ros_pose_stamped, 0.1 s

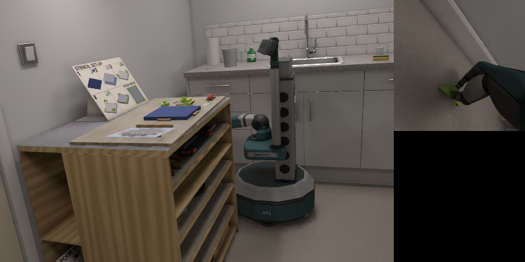R 620 -117 31, -3 -13 -99, 100 -5 -2, 0, tips 15 36 124, 16 58 126, 6 44 70. Base. Camera -269 2196 1227, 32 -91 -28, -95 -30 -9
pose: {position: {x: 0.6195, y: -0.1175, z: 0.0311}, orientation: {x: 0.722, y: 0.689, z: -0.053, w: 0.037}}
gripper: {position: 0.0003}
thumb: {thumb_x: 0.0152, thumb_y: 0.0355, thumb_z: 0.1241}
index: {index_x: 0.0158, index_y: 0.0580, index_z: 0.1255}
middle: {middle_x: 0.0064, middle_y: 0.0438, middle_z: 0.0697}
base: {forward: 0.0000, left: 0.0000, turn_left: 0.000}

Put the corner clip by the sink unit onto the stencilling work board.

pose: {position: {x: 0.6195, y: -0.1174, z: 0.0310}, orientation: {x: 0.722, y: 0.689, z: -0.054, w: 0.038}}
gripper: {position: 0.0000}
thumb: {thumb_x: 0.0161, thumb_y: 0.0442, thumb_z: 0.1216}
index: {index_x: 0.0177, index_y: 0.0495, index_z: 0.1225}
middle: {middle_x: 0.0063, middle_y: 0.0437, middle_z: 0.0678}
